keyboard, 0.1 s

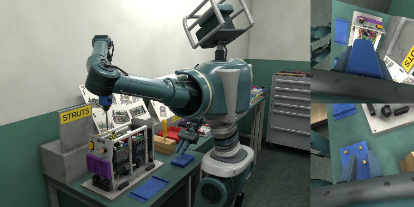R 124 623 1315, -51 64 -57, -75 0 67, 24. L -208 247 1062, 0 100 0, -81 0 59, 44. Base. Camera 1480, 0 26 97, 100 2 0

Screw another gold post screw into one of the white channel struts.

R> f2 L> x10
